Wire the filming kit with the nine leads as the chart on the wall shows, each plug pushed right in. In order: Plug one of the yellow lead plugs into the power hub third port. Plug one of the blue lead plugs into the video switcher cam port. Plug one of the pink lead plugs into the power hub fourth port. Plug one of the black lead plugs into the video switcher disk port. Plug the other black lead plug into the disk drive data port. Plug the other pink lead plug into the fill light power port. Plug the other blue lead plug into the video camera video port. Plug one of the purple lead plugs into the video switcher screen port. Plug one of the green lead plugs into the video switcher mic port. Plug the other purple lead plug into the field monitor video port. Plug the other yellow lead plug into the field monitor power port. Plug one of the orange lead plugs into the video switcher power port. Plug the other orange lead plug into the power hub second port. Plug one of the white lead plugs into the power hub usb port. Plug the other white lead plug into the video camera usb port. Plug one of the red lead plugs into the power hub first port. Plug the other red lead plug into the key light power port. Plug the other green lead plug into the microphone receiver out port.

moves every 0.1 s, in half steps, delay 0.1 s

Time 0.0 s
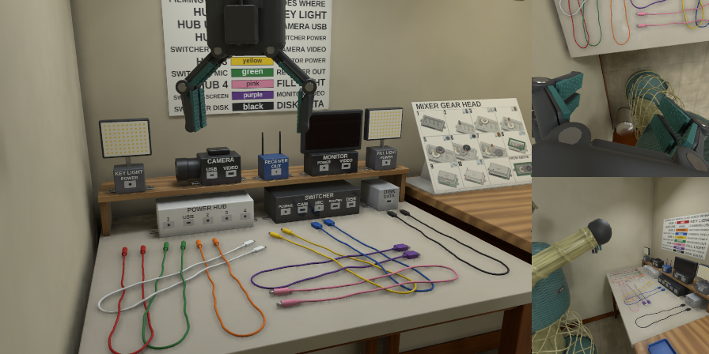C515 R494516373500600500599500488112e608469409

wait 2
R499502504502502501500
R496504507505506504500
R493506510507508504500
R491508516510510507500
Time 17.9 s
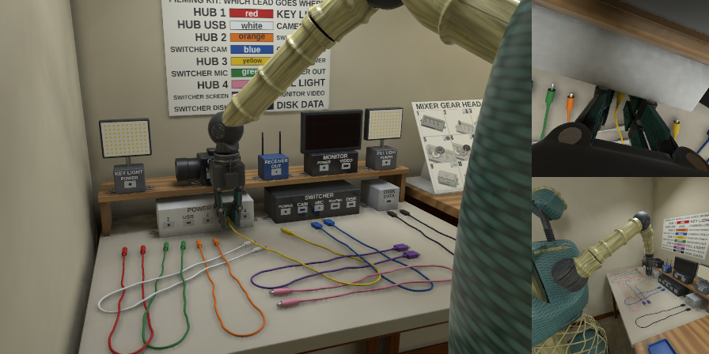C515 R476595507500600501596500529024e558459466

R502484494
R504468485502500501505
R511460461
R519460441500500500504
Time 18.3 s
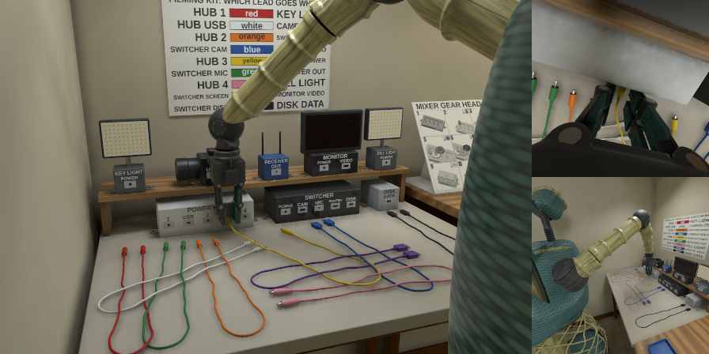C515 R476591505500600501596500529026e559455465

R530466436e526446474
R545472444498498499504
R566482471498496499500
R587490502498494499511
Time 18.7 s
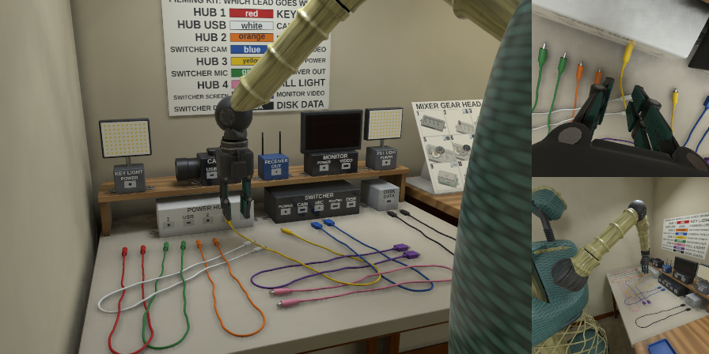C515 R483584492499600502596500529034e564443459

R604494523498492499500
R613496534499490498506e592484528
R616498539499490498500
R613502542498490499500
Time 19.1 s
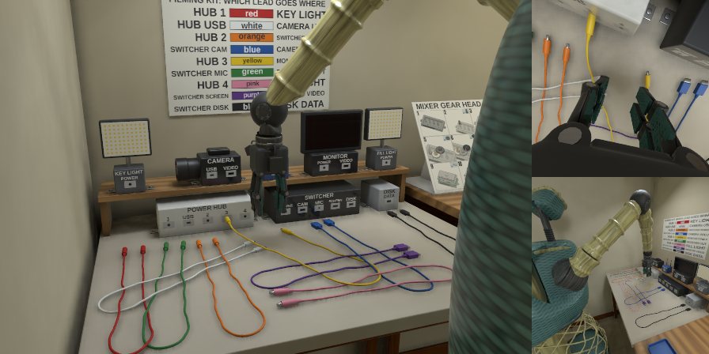C515 R504582496499600501594500535050e581437462

R601512547500492500500
R588520550501492498500e565514527
R566526548e550524529
R546526542501496498500e532524526
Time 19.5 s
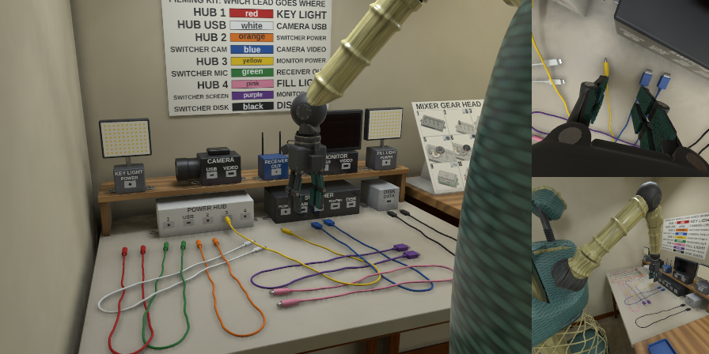C515 R527584505499600501591501542050e599438467

R529520531501496498500e516518517
R517512521
hold
hold
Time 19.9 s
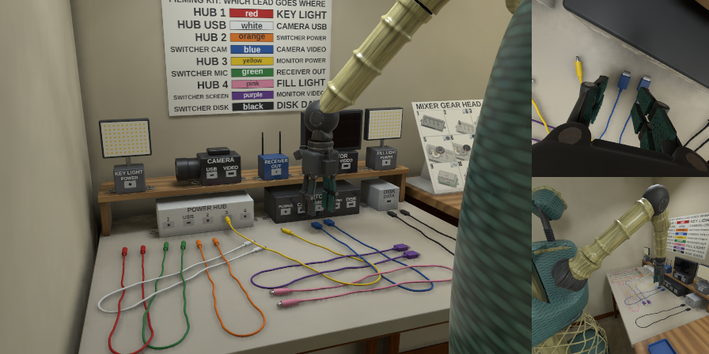C515 R534589513500600500590500544050e605442472

hold
hold
hold
hold
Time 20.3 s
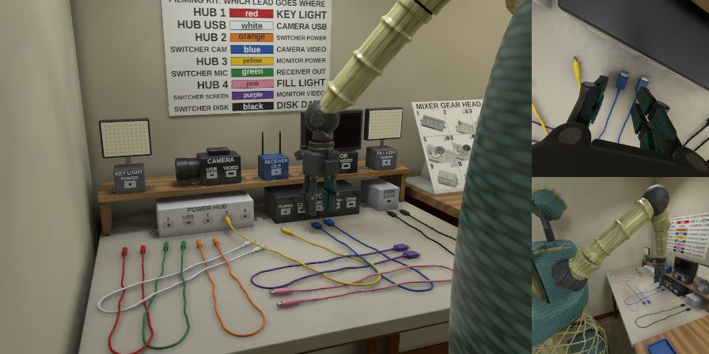C515 R535589513500600500590500544050e605442472

hold
R500518494500502500478
R503538490
R502550492500502500500
R501548496
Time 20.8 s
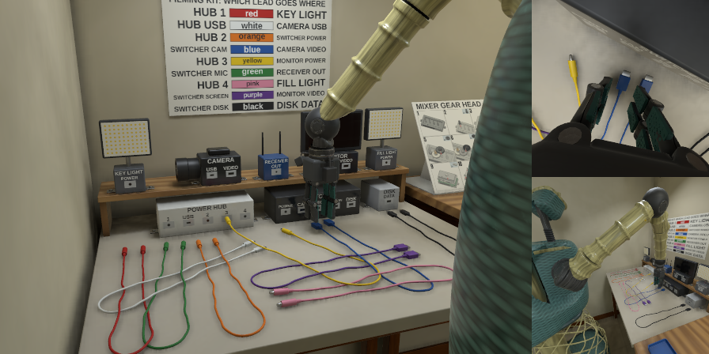C515 R535595512500600500590500543029e602444473

R501536498
R500522500
R500510500
hold
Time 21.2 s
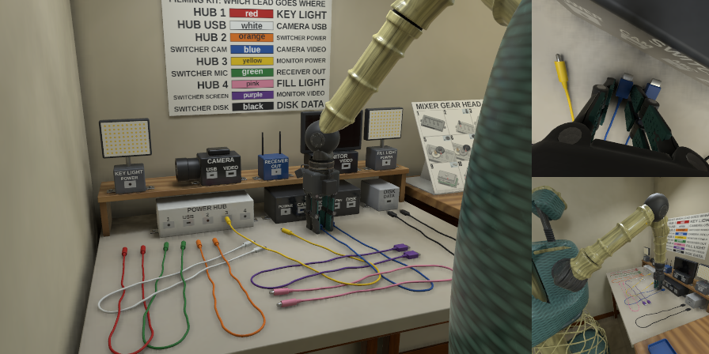C515 R535601512500600500591500542028e598448475

hold
R501504498500500500490
R501504498500500500490
R501504498500500500490
R500504500500500500490
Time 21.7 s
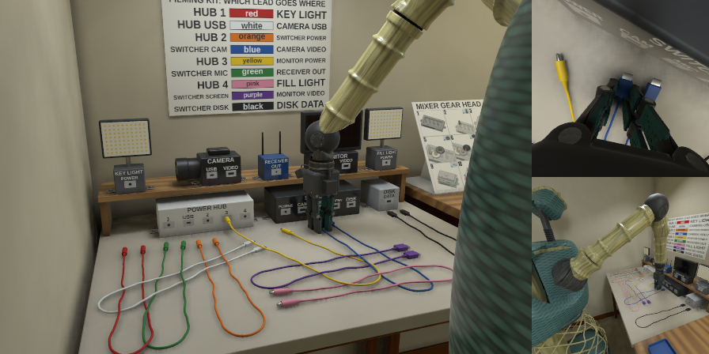C515 R535601512500600500591500542020e599448475

R500504500500500500490
R500504500502500501490
hold
R500504500500500500500
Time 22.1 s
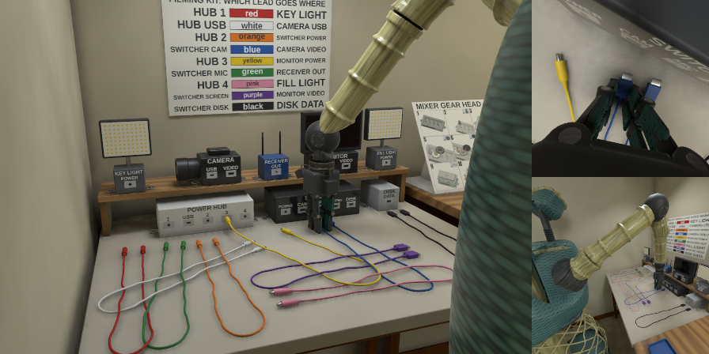C515 R535601512500600500591500542019e598448475

hold
hold
hold
hold
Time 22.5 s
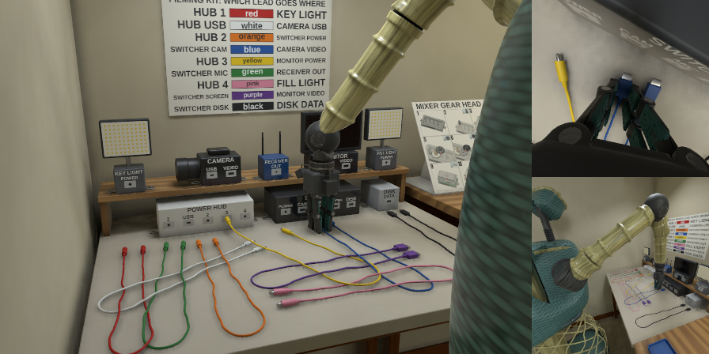C515 R535601512500600500591500542019e598448475

R500486500
R500466500e519482491
R499446498e527474487
R500440494500504500500e524468482
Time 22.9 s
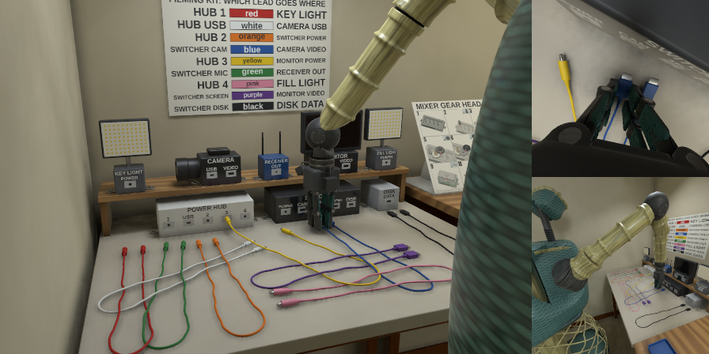C515 R535598512500600500591500542019e600446474

R497452482500510500500e508466477
R494472471500516500500e492470475
R492492477500518500500
R490508493499516498500
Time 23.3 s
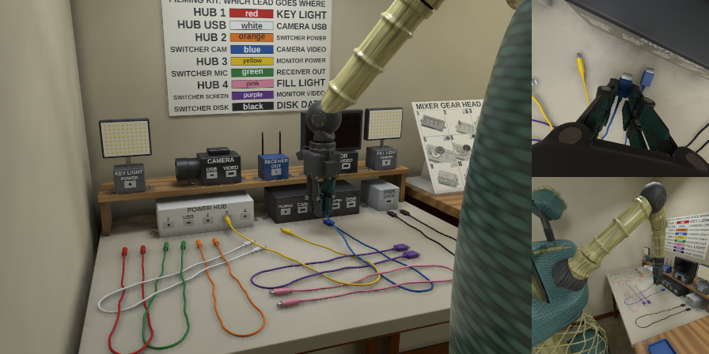C515 R534588508499600501593500536019e602439469

R488522513498508499500
R488528528
R492522529
R495514519
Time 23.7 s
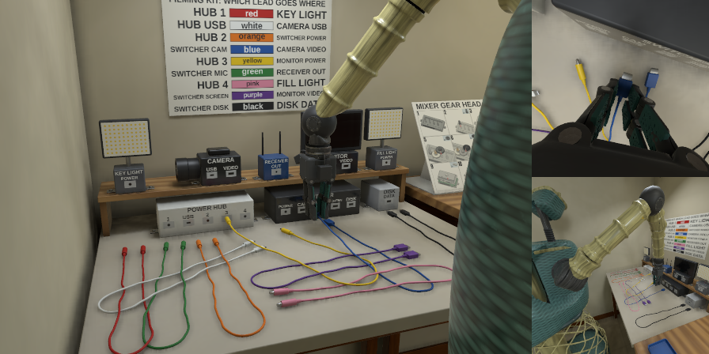C515 R532592510500600500596500529019e598442470

R498506508
hold
R500500500
hold
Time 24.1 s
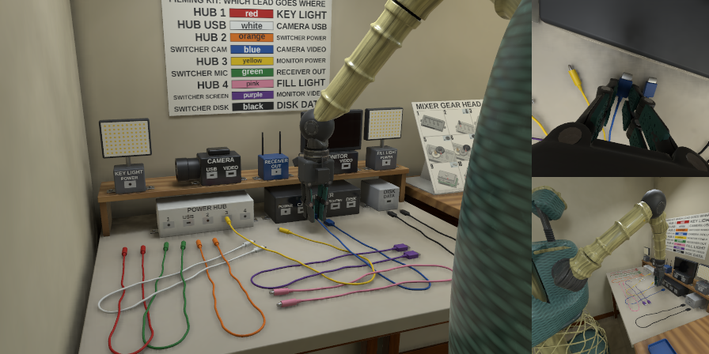C515 R532594513500600500596500529019e598444472

hold
hold
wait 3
R489500509
R480500519
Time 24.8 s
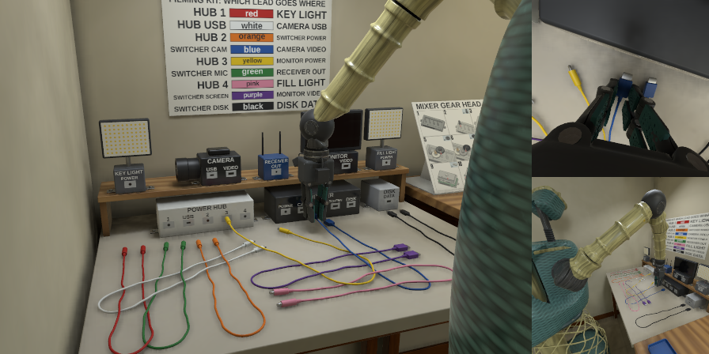C515 R532594513500600500596500529019e597444472

R481500524
R485498523
R493498519e502512509
R495500517e504512509
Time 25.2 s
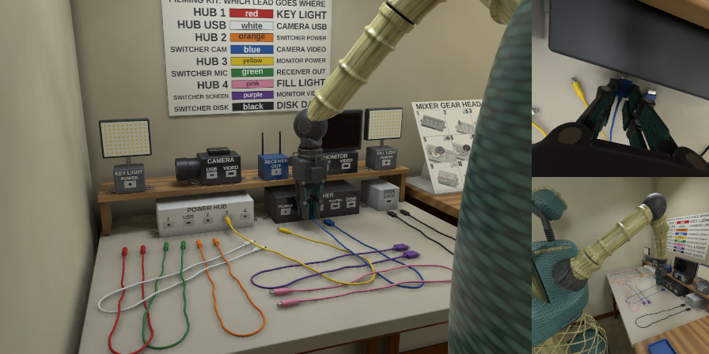C515 R528594518500600500596500529019e596447474

R494500521e500510506
R492500523e498510506
R493500517e499506504
Re498502501
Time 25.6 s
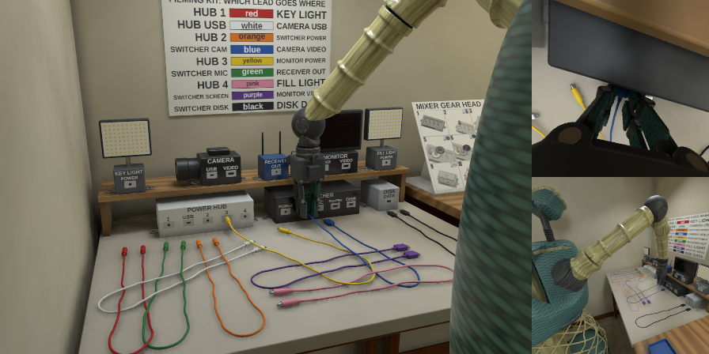C515 R527594520500600499596500529019e596449475

R494500513504500501500
hold
R495500511
R498500508
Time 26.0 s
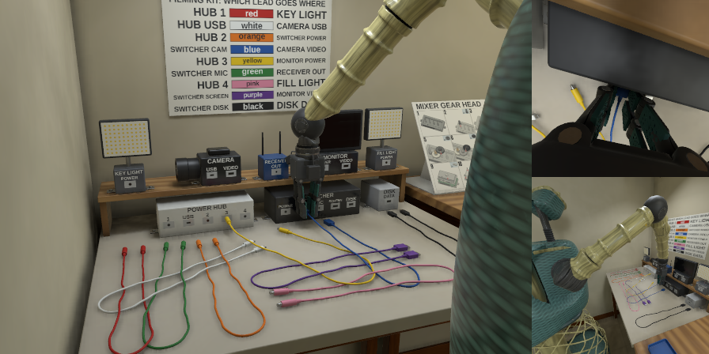C515 R527594520501600499596500528019e596449475

R499500504502498501513
hold
R498500501502500501500
hold
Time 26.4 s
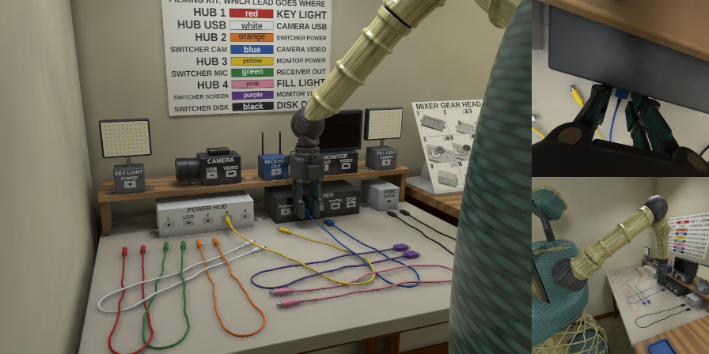C515 R527594521500600499596500529030e596449475

R501496496
R502482492
R505468483500500500506
R511458460
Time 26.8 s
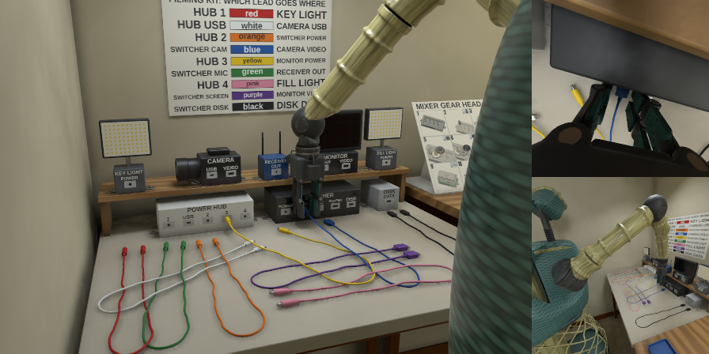C515 R527593520500600500596500529032e596448474

R518458435500498500500e524450467
R517464409500490500500e523448463
R509472393500476500509e513450460
R493482384498458499500e503460466
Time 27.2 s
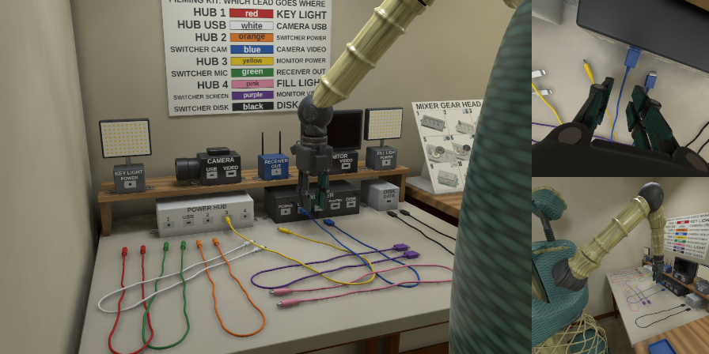C515 R530584507500600501595500532037e600437467

R478492378499442498504e494476476
R472498378499432498500e486484482
R472500378498430499504e482488484
R470498377498430499500e479490486
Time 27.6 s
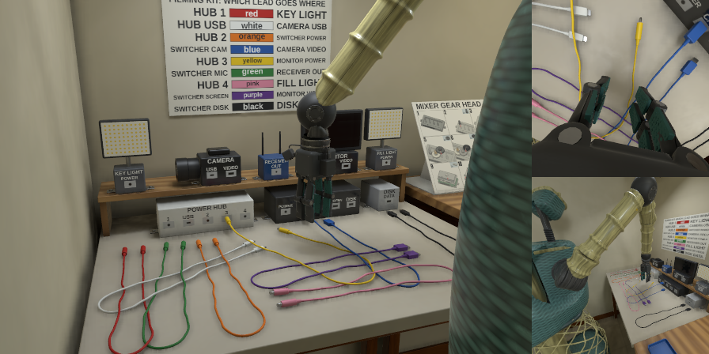C515 R527582484500600501579500562045e599430460

R470498377498430499500e472494488
R470502379498430499500e466496488
R469506381498432499500e460500489
R472514386498436499500e449506488
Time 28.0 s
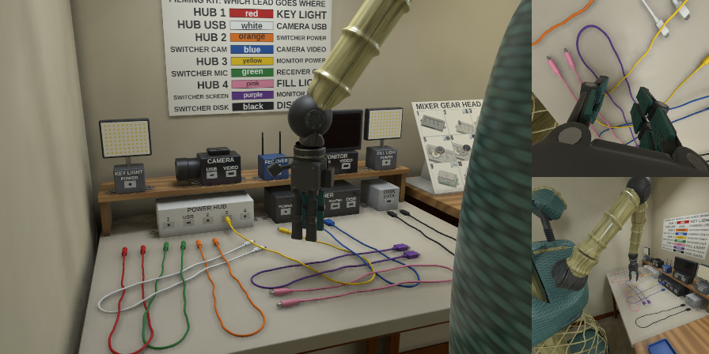C515 R520582454500600501530499595049e592427456

R475522395498440501500e443510488
R478526415498450501500e444514491
R481524434498462499500e450514492
R488520453498474499500e464512496
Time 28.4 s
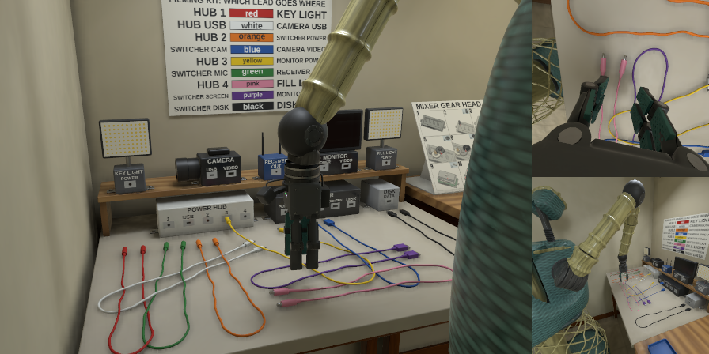C515 R515586432500600501486499599049e579428452

R494512471499484502500e478508498
R497504487e492504500
R499502496e499502502
Re501502502
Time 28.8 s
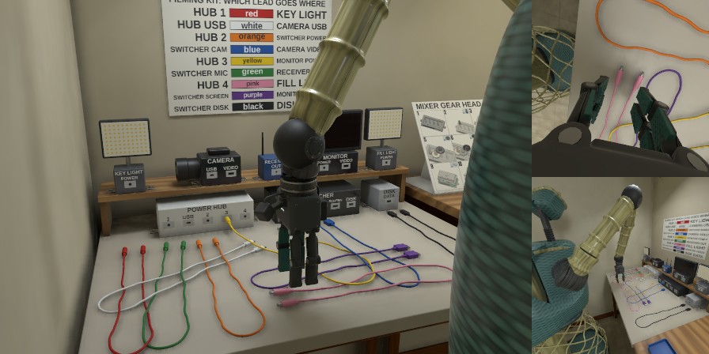C515 R513589425500600500472499596049e573430451

hold
hold
hold
R499500502
hold
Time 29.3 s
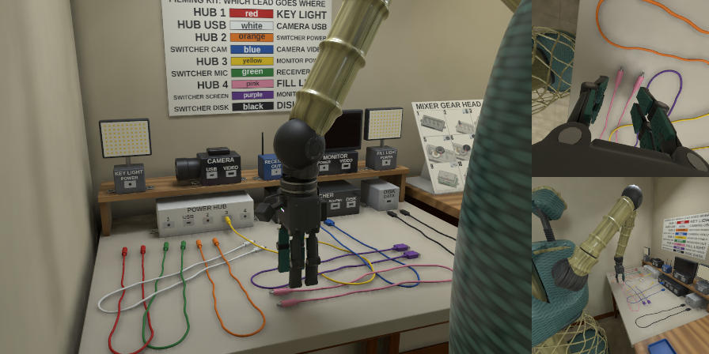C515 R513589424500600500472500596049e573430451

R502500501
hold
hold
hold
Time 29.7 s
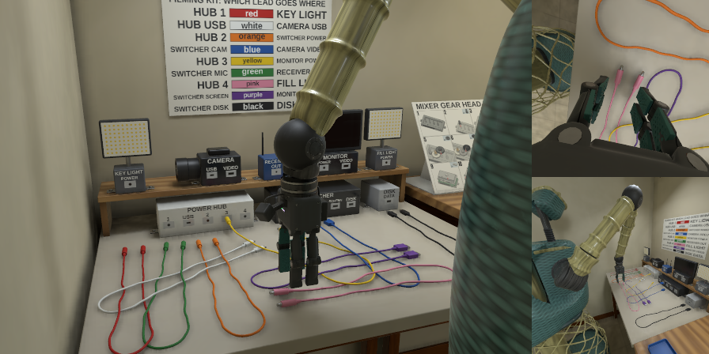C515 R513589425500600500472500596049e573430451

R498520493500498500471
R497538487500496500500
R497548487
R498548493500498500500
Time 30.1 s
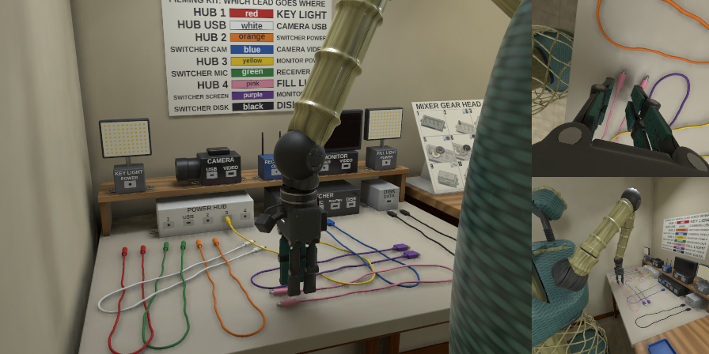C515 R513595423500600500471500596021e568432450

R501538498
R501524498
R500510500
R500506500500500500490
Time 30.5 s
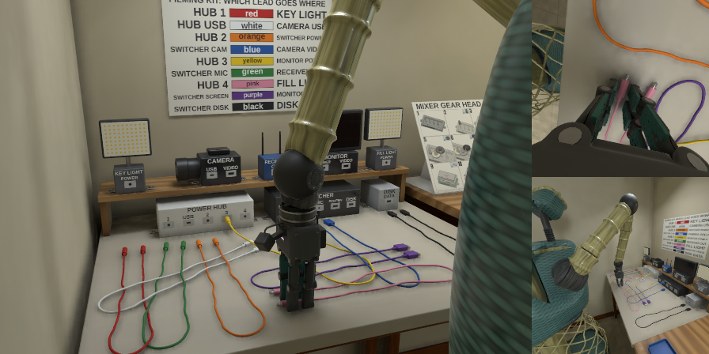C515 R513601422500600500470500595020e559435447

R500506500500500500490
R500506500500500500490
R502506501500500500494
R500506500500500500494
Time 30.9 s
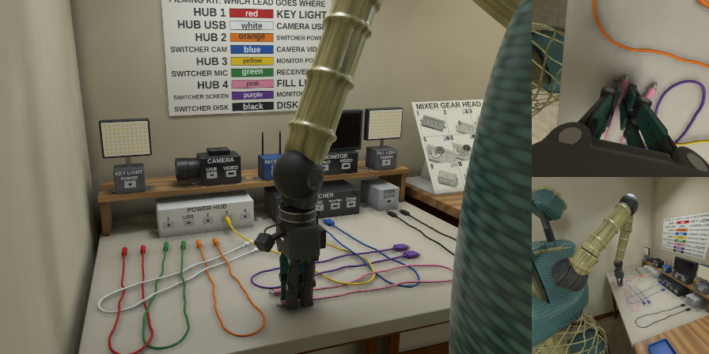C515 R513601422500600500470500595011e559435447

R500506500500500500495
hold
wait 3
R500484500e519494507
R500460500e542482512
